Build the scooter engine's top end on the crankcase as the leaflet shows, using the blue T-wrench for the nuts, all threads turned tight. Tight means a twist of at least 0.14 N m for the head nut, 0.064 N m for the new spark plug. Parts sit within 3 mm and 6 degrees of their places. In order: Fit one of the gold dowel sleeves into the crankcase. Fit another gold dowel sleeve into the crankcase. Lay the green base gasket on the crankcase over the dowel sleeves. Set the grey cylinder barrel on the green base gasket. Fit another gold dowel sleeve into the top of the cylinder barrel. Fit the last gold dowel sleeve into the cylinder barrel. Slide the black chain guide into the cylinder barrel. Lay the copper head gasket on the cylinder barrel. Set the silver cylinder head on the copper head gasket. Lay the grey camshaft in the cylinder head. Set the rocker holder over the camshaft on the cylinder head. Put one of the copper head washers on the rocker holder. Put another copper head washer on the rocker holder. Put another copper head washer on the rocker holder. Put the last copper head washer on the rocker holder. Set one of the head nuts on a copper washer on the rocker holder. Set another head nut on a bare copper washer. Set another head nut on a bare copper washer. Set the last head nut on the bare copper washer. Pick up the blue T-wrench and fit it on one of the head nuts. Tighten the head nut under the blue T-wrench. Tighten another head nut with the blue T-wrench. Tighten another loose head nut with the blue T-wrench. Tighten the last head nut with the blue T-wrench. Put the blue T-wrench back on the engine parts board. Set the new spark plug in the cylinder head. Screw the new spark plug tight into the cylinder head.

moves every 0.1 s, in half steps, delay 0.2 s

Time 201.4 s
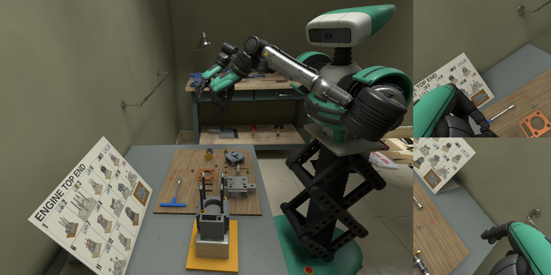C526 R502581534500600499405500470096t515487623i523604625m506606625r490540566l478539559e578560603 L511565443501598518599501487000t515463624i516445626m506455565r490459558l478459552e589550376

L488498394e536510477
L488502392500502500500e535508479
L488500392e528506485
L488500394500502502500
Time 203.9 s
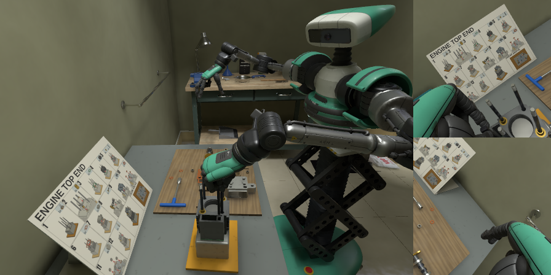C526 R502581534500600500405500470096t515487623i523604625m506606625r490540566l478539559e578560603 L503595376495598518599507490000t516463624i516445626m506455565r490458557l478459552e613563363

hold
hold
L500504502500500498500
L500510500499500496500
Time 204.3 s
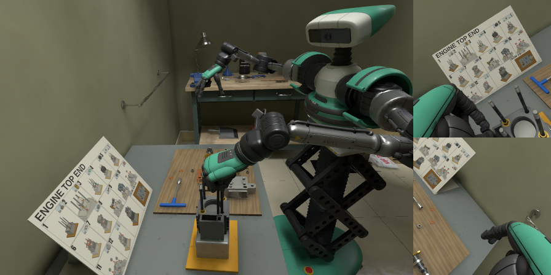C526 R502581534500600500405500470096t515487623i523604625m506606625r490540566l478539559e578560603 L503594376494598518599508492000t516463624i516445626m506455565r490458557l478459552e614563363

L500514500499500496500t500494498
L500512500499500496500
L500506500
L500502500
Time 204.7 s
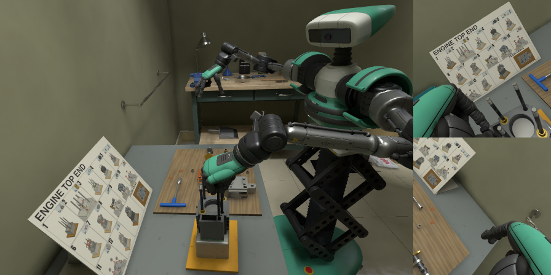C526 R502581534500600500405500470096t515487623i523604625m506606625r490540566l478539559e578560603 L503597376497598518600505491000t515463624i516445626m506455565r490458557l478459552e612563363

L502504500
L502506500
L500508500
L500508500
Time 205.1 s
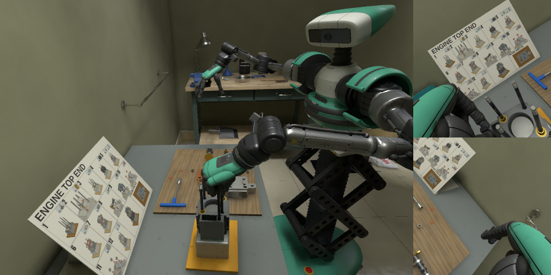C526 R502581534500600500405500470096t515487623i523604625m506606625r490540566l478539559e578560603 L504598376497598518600505492000t515463624i516445626m506455565r490458557l478459552e613563363

L500508500
L500508500
L500516500
L502526500
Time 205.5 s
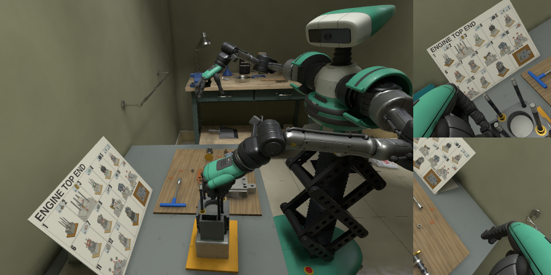C526 R502581534500600500405500470096t515487623i523604625m506606625r490540566l478539559e578560603 L503600376497598518600505492000t515461623i517448625m506455565r490458557l478459552e613564363

L502532500
L502532500
L500532500
L500532500t501495499
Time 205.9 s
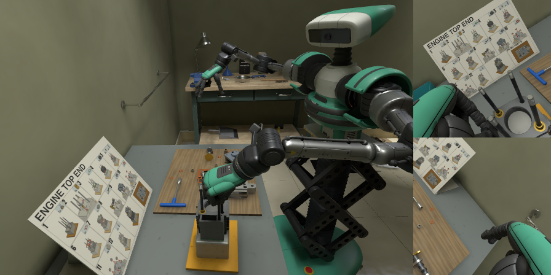C526 R502581534500600500405500470096t515487623i523604625m506606625r490540566l478539559e578560603 L504606376497598518600505492000t515461623i517448625m506455565r490458557l478459552e613565363

L500526502
L502518502
L500512500i501505498
L500510500t501494498
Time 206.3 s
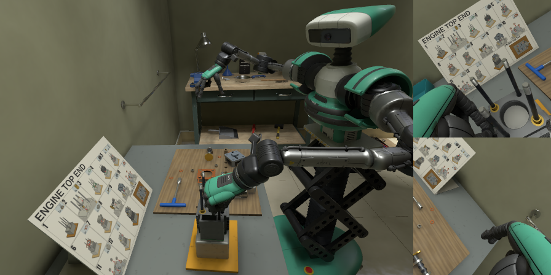C526 R502581534500600500405500470096t515487623i523604625m506606625r490540566l478539559e578560603 L504612376497598518600505491000t515461624i517448625m506455565r490458557l478459552e613567363

L500510500
L502518500
L500520498t500499501i499496501m500502509r500502509l501502508
L500520498
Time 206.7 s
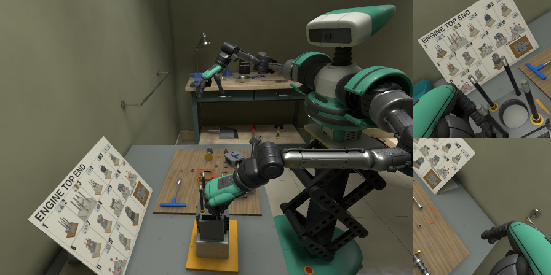C526 R503581534500600499405500470096t515487623i523604625m506606625r490540566l478539559e578560603 L504613376496598518599505492000t515459623i517449624m506455565r490458557l478459552e613567363

L502520498
Lt500505500i499496500
Lt500509500i499492500
Lt500510500i499491500
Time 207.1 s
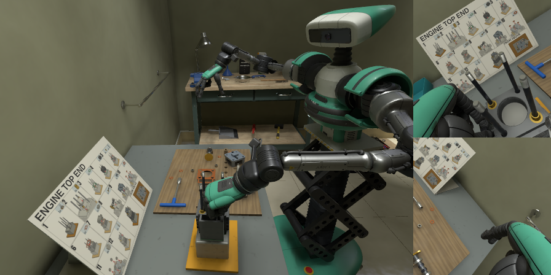C526 R502581534500600500405500470096t515487623i523604625m506606625r490540566l478539559e578560603 L504615376497598518600505491000t515462624i516444626m507456574r490460566l478461560e613568363

L500498502
hold
hold
hold
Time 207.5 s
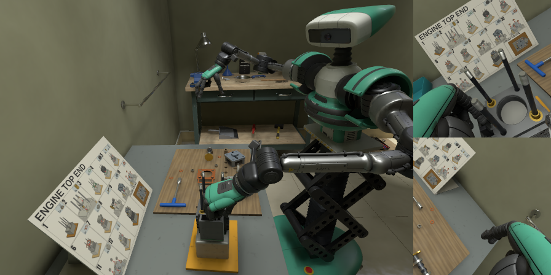C526 R502581534500600500405500470096t515487623i523604625m506606625r490540566l478539559e578560603 L504616376497598518600505491011t514472624i515435626m506457574r490460566l479461560e613568363

hold
Lt501494500i501506500
hold
Lt500494500i500506500
Lt500495500i500506500
Lt500495500i501506500
